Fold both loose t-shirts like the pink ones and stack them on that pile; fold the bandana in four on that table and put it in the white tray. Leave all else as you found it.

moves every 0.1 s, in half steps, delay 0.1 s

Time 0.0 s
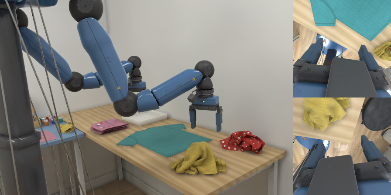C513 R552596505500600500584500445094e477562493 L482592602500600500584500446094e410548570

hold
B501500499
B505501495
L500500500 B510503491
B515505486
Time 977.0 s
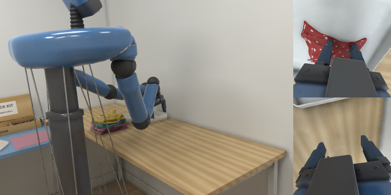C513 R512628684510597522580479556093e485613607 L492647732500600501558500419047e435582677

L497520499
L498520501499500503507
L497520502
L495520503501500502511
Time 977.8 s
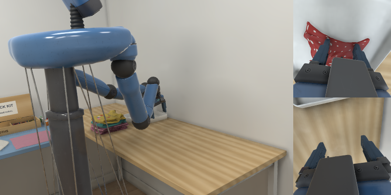C513 R512628684510597522580479555093e485613607 L492647733501600501558500419061e435582678

L493520504
L493520504502500503504
L493522504
L492522502
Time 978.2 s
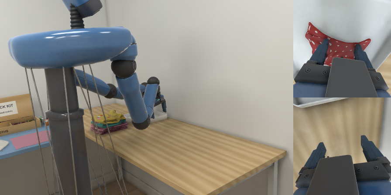C513 R512628684510597522580479555093e485613607 L492647734501600500558500418068e435581678

L493520504
L493520504
hold
hold
L492520502501498502504
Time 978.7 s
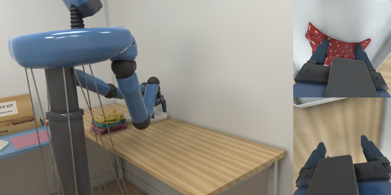C513 R512628684510597522581479555093e485613607 L491647734501600500558500418068e435580679

L492522502
L492524502
hold
L494526501500500504504
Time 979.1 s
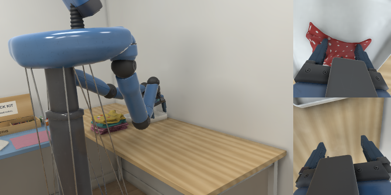C513 R512628684510597522580479556093e485613607 L491647735501600500558500419072e434581679

hold
L494526501501500502504
L492524502
L492524502502500503505
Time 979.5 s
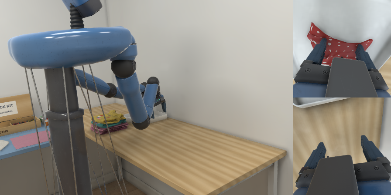C513 R512628684510597522580479556093e485613607 L491647735501600500558500419078e435580679

L492526502
L494526501499500503504
L492526502
L492526502502500503504
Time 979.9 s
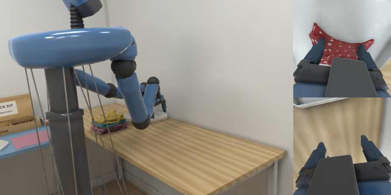C513 R512628684510597522580479556093e485613607 L490647736501600500558499419085e435579680

L492526502
L492526502501500502504
L490526503
L492526502
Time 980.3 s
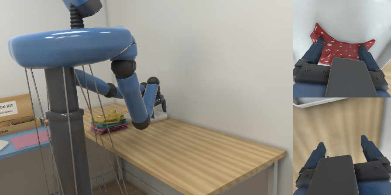C513 R512628684510597522580479555093e485613607 L490647737501600500558500419091e434580680

L492526502
L490526503
hold
L492526502
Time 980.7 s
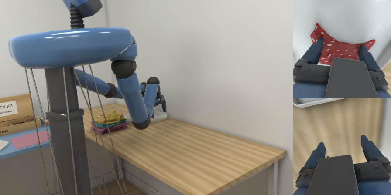C513 R512628684510597522581479555093e485613607 L490647737501600500558500419092e434580680

hold
hold
L494524501500500504497
L495524499
L495522499
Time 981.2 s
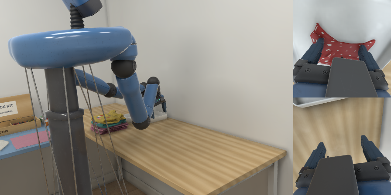C513 R512628684510597522580479555093e485613607 L490647737501600500558500419092e434579680

L496522498
L496518498
L495516499
L495510499
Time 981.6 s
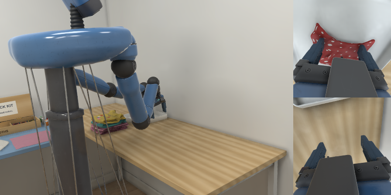C513 R512628684510597522580479556093e485613607 L490647737501600500558500419089e434579680

L495504499
L496494498
R498500501 L496480498503502501500
R495500508499500498500 L496466500503512501500
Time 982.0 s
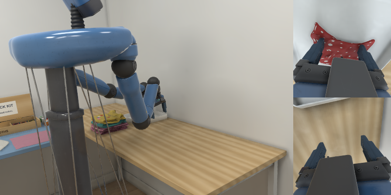C513 R512628685510597522581479556093e485613607 L489646737500600500558500419089e434581679

R491500512496500498500 L489460502501524502500
R488500519 L485466506500530500500
R487502522497498499500 L483478507502532499500
R489502521496498500500 L483486507502532499500
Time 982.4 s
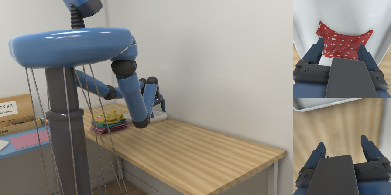C513 R510628687511597520580479556093e484612610 L487639737500600501545501411089e432583679

R489500521497500499500 L486490508503530501500
R488500519497500499500 L486492508503530501500
R490500518497500499500 L486492508502530499500
R490500518497500499500 L486494508502530499500
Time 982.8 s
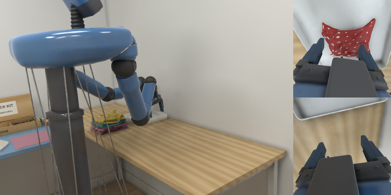C513 R508628692511598518580481557093e484610614 L484636739501600503522503403089e430586679

R488500519 L486494508502530499500
R488500519498500501500 L486496508500530500500
R490500518496502500500 L487496510503532501500
R490500518 L489496509503532501500
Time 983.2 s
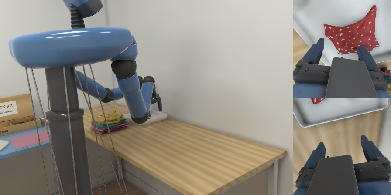C513 R505628696511598516580482557093e483607618 L481635741502600503499504400089e428587679

R487500522498500501500 L488498507502530499500
R485502523497500502500 L487500505502530499500
R485502523497500502500 L487500505501530502503
R484502524497500502500 L490500506501530502500
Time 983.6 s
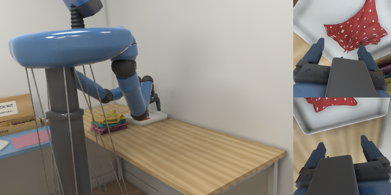C513 R503629701511599513580484557093e482604622 L478635743504600505475505403089e426589679

R483502526497500502500 L490500506502530499500
R482504529496500500500 L487500505502532499500
R481504530496500500500 L487498505501532502500
R481504527495500503500 L489500504501530502500
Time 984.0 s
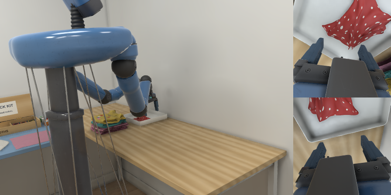C513 R499630707510599510581487558093e481600628 L476635744504600505452506412092e424590680

R483506526 L490500503501530502500
R486508527497500502500 L492500502501530502500
R488510523495500503500 L494500501501530502500
R491514519496500505500 L496504500501528502500
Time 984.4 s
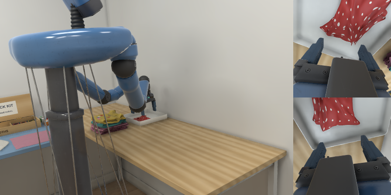C513 R495631713508600506581490558093e480594633 L474635745504600505433506426092e423590680

R492516514497500506500 L497506499501524502500
R496516509 L499504498500516500500
R499512505499500503500 L499502498500510500500
L500500500500506500500
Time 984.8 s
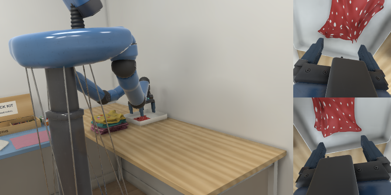C513 R494635717504600503581495558093e481590637 L473636745504600504421506439092e423590680

L500500500
hold
hold
R498504501498500501500 L501502497499502503495
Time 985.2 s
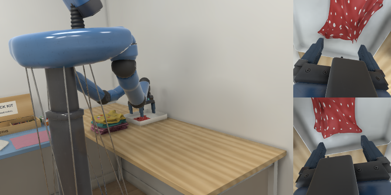C513 R493635717504600503581495558093e481590637 L473636745504600504419506442092e423590680

R495508503497500502493 L502506496498504504483
R494510506497498502500 L504510495496506505500
R494512506497498502488 L506512494496506505471
R493516504496500505500 L507514496497506506500
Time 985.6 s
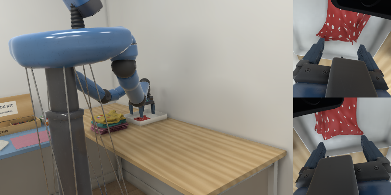C513 R492637718502600500581498559093e481588638 L474638744501600502417502444081e424589681

R493516504496500505500 L504514495495506508500
R494514506 L504514495
R494516506 L507514496
R495518503 L504516495500502500500
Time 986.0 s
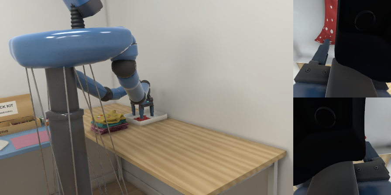C513 R491641719500600498581501559081e481585641 L475641743497600499415497447063e426586682

R495516503 L502516496
R497514502 L502516499
R499512503 L502514499
R500510500 L500510500
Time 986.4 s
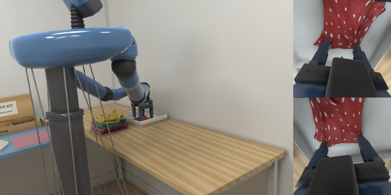C513 R490645720500600498581501559081e481584641 L475645743497600499415497448063e427585681

R500506500 L500506500
hold
R500500500
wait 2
R501504497 L500506500
